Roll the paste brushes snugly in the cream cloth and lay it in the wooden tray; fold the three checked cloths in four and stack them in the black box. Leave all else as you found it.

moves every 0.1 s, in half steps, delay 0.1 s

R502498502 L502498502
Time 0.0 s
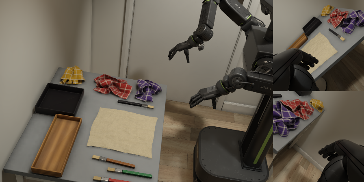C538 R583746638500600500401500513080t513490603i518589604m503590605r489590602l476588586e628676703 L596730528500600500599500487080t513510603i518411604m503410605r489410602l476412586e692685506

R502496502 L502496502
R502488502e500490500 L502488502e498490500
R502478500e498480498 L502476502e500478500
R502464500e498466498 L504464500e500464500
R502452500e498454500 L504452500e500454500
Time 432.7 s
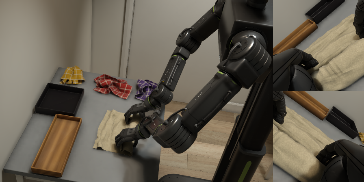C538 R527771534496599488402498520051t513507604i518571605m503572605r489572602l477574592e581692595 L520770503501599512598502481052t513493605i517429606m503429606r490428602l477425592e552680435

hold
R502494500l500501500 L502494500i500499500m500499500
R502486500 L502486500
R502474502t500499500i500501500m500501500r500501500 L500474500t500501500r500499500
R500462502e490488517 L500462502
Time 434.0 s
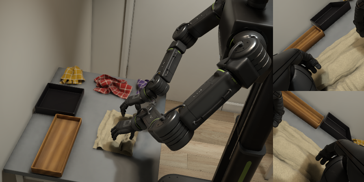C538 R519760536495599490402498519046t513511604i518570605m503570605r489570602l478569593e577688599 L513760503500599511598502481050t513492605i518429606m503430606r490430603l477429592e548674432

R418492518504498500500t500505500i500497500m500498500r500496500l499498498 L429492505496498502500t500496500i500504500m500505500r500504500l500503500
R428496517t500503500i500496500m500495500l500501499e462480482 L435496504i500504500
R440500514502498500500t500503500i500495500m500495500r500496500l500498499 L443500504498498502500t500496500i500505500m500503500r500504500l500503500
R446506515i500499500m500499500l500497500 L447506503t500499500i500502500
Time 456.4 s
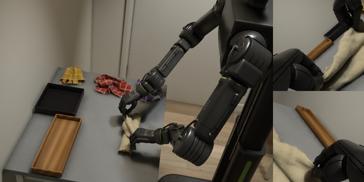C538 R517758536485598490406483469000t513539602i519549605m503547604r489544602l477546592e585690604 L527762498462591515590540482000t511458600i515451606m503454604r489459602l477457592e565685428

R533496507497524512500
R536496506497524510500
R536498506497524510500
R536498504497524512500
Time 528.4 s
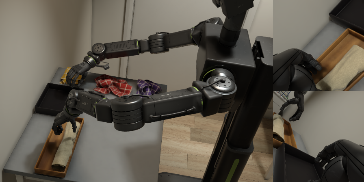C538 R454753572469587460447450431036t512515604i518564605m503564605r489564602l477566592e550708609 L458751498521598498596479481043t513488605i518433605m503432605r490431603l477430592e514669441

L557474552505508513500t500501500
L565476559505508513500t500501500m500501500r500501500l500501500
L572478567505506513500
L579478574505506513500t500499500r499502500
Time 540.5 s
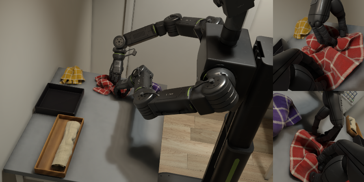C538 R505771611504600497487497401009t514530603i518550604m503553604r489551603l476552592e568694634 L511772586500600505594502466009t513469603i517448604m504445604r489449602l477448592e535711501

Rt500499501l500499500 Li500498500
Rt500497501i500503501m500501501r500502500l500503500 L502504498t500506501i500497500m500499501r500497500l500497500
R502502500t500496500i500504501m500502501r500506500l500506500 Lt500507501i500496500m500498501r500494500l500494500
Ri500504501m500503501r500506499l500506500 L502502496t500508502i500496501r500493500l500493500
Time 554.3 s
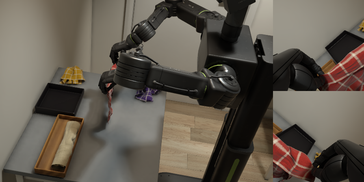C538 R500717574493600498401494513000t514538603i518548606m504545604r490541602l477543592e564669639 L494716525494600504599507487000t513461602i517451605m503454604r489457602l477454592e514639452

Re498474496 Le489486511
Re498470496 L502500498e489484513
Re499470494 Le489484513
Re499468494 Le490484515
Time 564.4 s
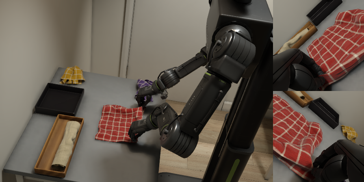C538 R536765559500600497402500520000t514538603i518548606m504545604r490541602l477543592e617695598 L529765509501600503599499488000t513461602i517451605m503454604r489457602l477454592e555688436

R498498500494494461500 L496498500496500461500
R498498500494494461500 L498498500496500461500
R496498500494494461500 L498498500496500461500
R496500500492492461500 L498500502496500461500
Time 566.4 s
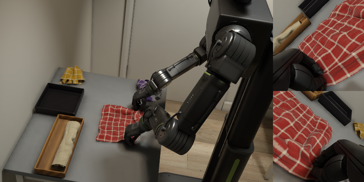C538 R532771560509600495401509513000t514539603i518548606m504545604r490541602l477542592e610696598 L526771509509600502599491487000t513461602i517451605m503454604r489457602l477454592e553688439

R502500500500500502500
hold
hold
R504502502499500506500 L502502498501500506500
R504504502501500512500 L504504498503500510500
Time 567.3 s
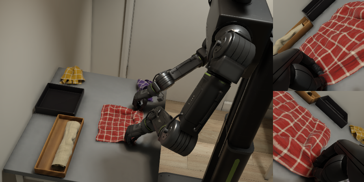C538 R532772560500600496401500513000t514539603i518548606m504545604r490541602l477542592e613696597 L526772509501600504599500487000t513461602i517450605m503454604r489457602l477454592e556689439

R510502501t499491502i499502499m499505501r500507500l500508500 L508502497t499510503i500499500m500496501r500493500l499494500
R512502501t499490502i500501499m500504501r500507500l499507500 L508500497t499512503i500498500m500495501r500493500l500495500
R512502503t499486502i500505500m500508501r500508500l499508500 L511500495t500514502i500495500m500493501r500494500l500495500
R514502503i500503500m500503500r500504500l500504500 L513502495t500513502i500498500m500496501r500497500l500497500
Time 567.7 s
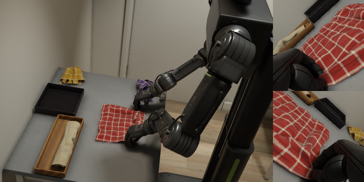C538 R533772560497600495401497513001t513535603i517549605m503549605r490548602l477549592e615696597 L527772509498600506599503487003t513466603i517450605m503451605r489450602l477449592e557690438

R514502503t499485501i500505500m500505500r500506500l501506500 L513502493t499515501i500496500m500496500r500496500l500495500
R514502503t499487501i500502500m500502500r500503500l501503500 L513502495t499513501
R514502503t499485500i500505500m500505500r500506500l500506500 L513504493t499515501i500495500m500496500r500495500l500495500
R514504503t498488500r500504500l500504500 L513504495t498513500m500497500
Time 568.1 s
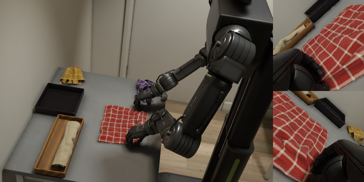C538 R535772561497600495401497513018t514524604i518554605m503554605r490554602l477556592e616695597 L528772508498600506599503487019t514477604i517445605m503445605r489445602l477443592e558690438

R514504503t498487500i500505500m500505500r500505500l500505500 L513504495t498513500i500496500m500496500r500495500l500495500e500498498
Rt498489500i500505500m500504500r500504500l500504500 L511504495t498512500i500496500m500496500r500496500l500496500
R510502501t498490500i500505500m500505500r500504500l500505500 L509504495t498511500i500496500m500495500r500496500l500495500
Rt498492500r500503500 L507502495i500496500r500497500
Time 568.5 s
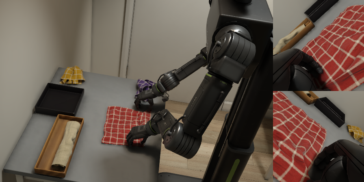C538 R537772561497600495401497513033t513513604i518559605m503559605r490560602l477562592e618695598 L530772508498600506599503487033t514487604i517440605m503441605r489440602l477438592e558689437

R506498501t498494501r500502500 L504498496i500498500
R504492502t498498501m500499500r500499500l500499500 L504492496t498502501i500501500m500501500r500501500l500501500
R504484502t499509500i500496500m500497500r500494500l500494500 L502484498t499489500i500505500m500503500r500506500l500507500
R502474500t500506500i500502500m500502500r500502500l500502500 L502474500t501479498i500509499m500505499
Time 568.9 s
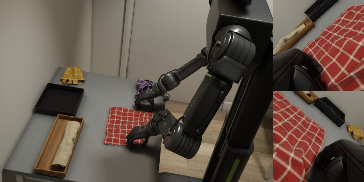C538 R538771561497600495401498513043t513507604i518563605m503562605r489563602l477565592e618695598 L531771507498600506599503487043t513493604i517437605m503437605r489437602l477435592e558689436

R500464500t501503500i500500501m500499500r500502500l500502500 L500464500t502477496i500509498m500505498
R500458500502500500500t500501500i500504500m500504500r500505500l500505500 L500458500t500504500i500493500m500495500r500493500l500492500
R498450500r500503500 L498450500498500500500t499511502
R496442500t500500501i500503500r500503500l500503500 L498444502t499510502i500493501m500496501r500496500l500496500e485484484
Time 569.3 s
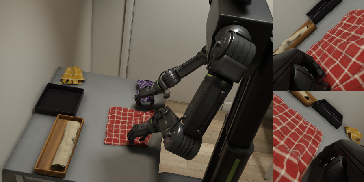C538 R537767561497600495401497513037t513513604i518563606m503562605r489563602l477565592e619693600 L530767507498600505599503487019t514474602i517444604m503441604r489441602l477440592e558688434

R494434499502500500500t500499500 L494434501t500506501i500496501m500497501r500497500l500497499e481482484
R494430499 L494432501498500502500t500503500m500498500e481482484
R496446500 L496446500i500498500l500498500
L500468500498500500500
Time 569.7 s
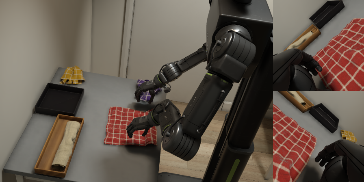C538 R537757561497600496401497513040t512513604i518566606m503565605r489566602l477568592e620692603 L529757507498600504599503487039t513486605i517435606m503435605r489435602l477433592e555685431

hold
hold
hold
hold
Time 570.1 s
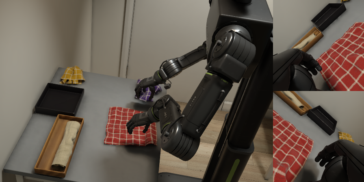C538 R536753561497600497401497513040t512513604i518566606m503565605r489566602l477568592e620692604 L529753507498600504599503487040t513487604i517434605m503434605r489434602l477432592e555684431

R485510486500496500500 L495512510502496500500
R469522473498494500500 L488524519502492500500
R457532464498490502500 L485532527502490500500
R456534461498490502500 L483534528502490500500
R459534464496488502500 L485534525504490500500
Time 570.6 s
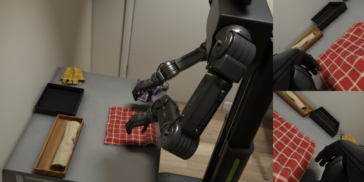C538 R533755559497600496401497511040t512513604i518566606m503565605r489566602l477568592e616694601 L528755509498600504599503489040t513487604i517434605m503434605r489434602l477432592e555686434

R467534469496488500500 L490534521504488500500
R474532477496488500500 L492534517504488500500
R483532484498490500500 L495532512504490500500
R491532491498492500500e478504498 L497532506502492500500
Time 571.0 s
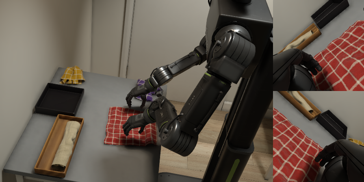C538 R526761553497600494400497504040t512513604i518566606m503565605r489566602l477568592e609696598 L525762513498600506600503496040t513487604i517434605m503434605r489434602l477432592e556689439

R496530496e484502496 L502530504
R500530498e490502495 L502530500
R502528500e493504491 L502528500
R500526500e495504489 L502526500
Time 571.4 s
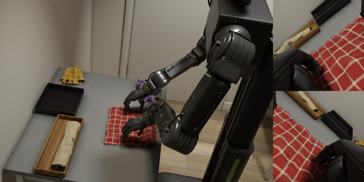C538 R525767552498600493400498500040t512513604i518566606m503565605r489566602l477568592e607697597 L525767514497600507600503500040t513487604i517434605m503434605r489434602l477432592e557691442

R502524498e495504489 L502524500
R502518498 L500518498
hold
R502504500
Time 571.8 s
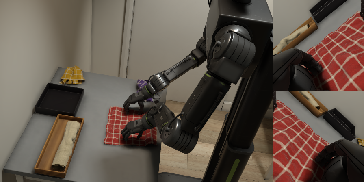C538 R525771552497600493400498500040t512513604i518566606m503565605r489566602l477568592e606698595 L525771514497600507600503500040t513487604i517434605m503434605r489434602l477432592e558692444

hold
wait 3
R500502500 L502502500
L502504500
R502504500 L502506500
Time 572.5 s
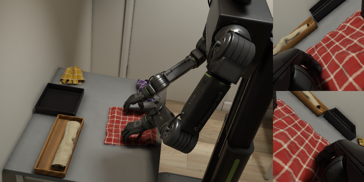C538 R525771552498600493400498500040t512513604i518566606m503565605r489566602l477568592e606698595 L525771514497600507600503500040t513487604i517434605m503434605r489434602l477432592e558692444

R502506500 L502506500
R502506500
R502508500
R502506500
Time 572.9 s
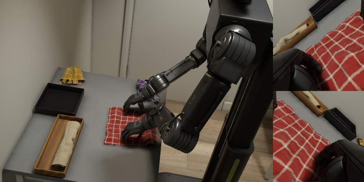C538 R525772552497600493400497500040t512513604i518566606m503565605r489566602l477568592e605698595 L525772514498600507600502500040t512487604i517434605m503434605r489434602l477432592e558692445

Rt500503501i500497500m500498500r500497500l500499500 Lt501498500i500503500m500502500r500502500l500502500
R502504500t501508500i500496500r500494500l500494500 Lt501495500m500501500r500505500l500506500
Rt501516498i500492499m500496500r500494500 Lt501487498i500506499m500503499r500505500
Rt502522495i500489498m500494499r500495500l500494499 L500504500t502479496i500510498m500505499r500504500
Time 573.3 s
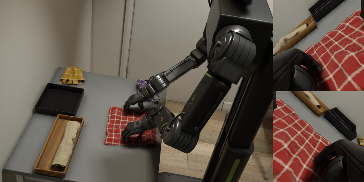C538 R525772552498600493400498500035t512515604i518563606m503564605r489562602l477564592e605698595 L525772514498600507600502500036t512485604i517437605m503435605r489437602l477436592e558692445

Rt502519495i500490498m500493499r500495500l500495499 Lt502480495i500510498m500506499r500503500l500503500
Rt501509498m500494499r500495500l500495500 Lt501487497i500508499m500506500r500504500l500504500
Rt500499501i500498500m500496500r500495500l500495500 L502502498t500496500i500504500m500505500r500505500l500505500
R504504498t499494503i500501501r500496500l500495500 Lt499503502i500500501m500503501r500505500l500505500
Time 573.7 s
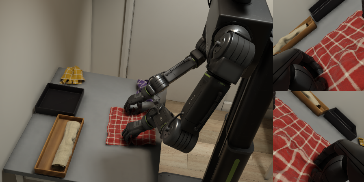C538 R525772552497600493400497500006t514535600i518552604m503556604r489556602l477558592e605698595 L525772514497600507600503500006t514464600i517448603m503442604r489442602l477441592e558693445

Rt499494502m500499501r500496500l500496500 L504504498t499506503m500502501r500505500l500505500
Rt499495502 Lt499506502r500504500l500504500
R502504500t499496501r500498500l500498500 Lt500505502i500499501r500503500l500503500
Rt499496501i500501500 Lt500504501
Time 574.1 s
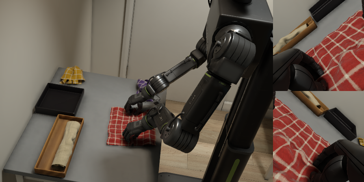C538 R525772552497600493400497500011t513530603i518553604m503554604r489551602l477553592e605698594 L525772514497600507600503500010t513469602i517447604m503445604r489448602l477447592e558692445

Rr500499500 L502506498t500504501m500500501
Rt499495501i500502500m500501501r500501500l500501500 Lt500505501i500498500r500499500l499499500
Rt499493502i500503501m500503502r500505500l500505500 L502504498t499507501i500496500m500498501r500495500l499495500
Rt499492502i500504501m500504502r500507500l500508500 Lt499509502i500495501m500497501r500493500l500493500
Rt499492502r500506500 Lt499509502
Rt500491501m500504501 L502506498t500509502m500497501
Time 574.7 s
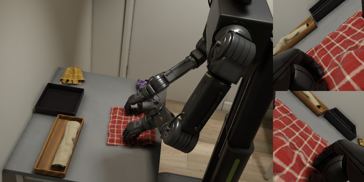C538 R525772552497600493400497500015t513528603i518556605m503555604r489555602l476557592e605698595 L525772514497600507600503500015t513472603i517444605m503444604r489445602l477443592e558692445

Rt500495501i500499500m500502501r500498500l500498500 Lt500505502i500501500m500500501r500502500l500501500
Rt500497501i500499500r500498500 L502506498t500499500i500503499r500506500l500506500
Rt500504499i500497499m500499500r500494500l500494500 Lt500494499i500505499m500501500
R502504500t501510498i500494499m500498500 L502504498t501490497i500506498m500502499
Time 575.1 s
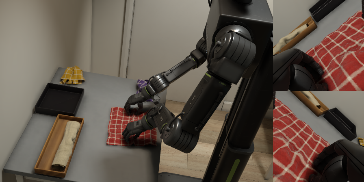C538 R525772552497600493400497500018t513525603i518557605m503556604r489557602l476559592e605698595 L525772514497600507600503500018t513474604i517444605m503443605r489443602l477441592e558692445

Rt501516495i500491498m500496499 Lt501489497i500506499
Rt501515495i499492498 L502504500t501487495i500507498m500504499r500501500l500501500
Rt501511496i499494498m500496500r500498500l501498500 L502504500i500506498r500502500l500502500
R504504498t501506498 Lt501493497m500504500
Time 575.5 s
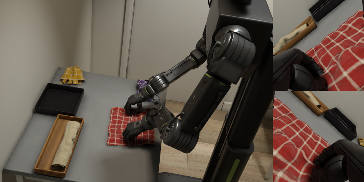C538 R525772552497600493400497500000t514538600i518549604m503552603r489552602l476554592e605698595 L525772514497600507600503500001t514463601i517451604m504446603r489448602l477446592e558693445

Rt501505499i500496499r500498500l500498500 Lt501494498r500502500l500502500
Rt500502500i500497499r500498500l500498500 L502504498t500496499i500504499m500502501
Rt500499501i500498500m500499501r500498500l500498500 Lt500499500i500503500m500501501
Rt500496502i500499500l500498500 Lt500501501i500502500m500500501r500501500l500501500
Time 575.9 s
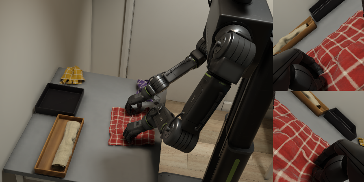C538 R525772552497600493400497500000t514538601i517550604m503551604r489549602l477550592e605698594 L525772514497600507600503500000t514462601i518451604m504449603r489451602l477449592e558693445

Rt500498501i500498500 L502506498t500500501i500503500l500502500
Rt500505498i500495498m500498500r500499500l500499500 Lt501492497i499506498m500502500
R504506500t501510496i500493498m500497500r500499500l500499500 Lt501490496i499507498m500503500r500501500
Rt501512495i500493498m500496500 Lt501489495i499508497m500503500l500501500
Rr500499500 L502504498i500508497m500503500r500501500
Rt501512494i500492497m500496499r500499500l500499500 Lt501489495r500501500l500501500
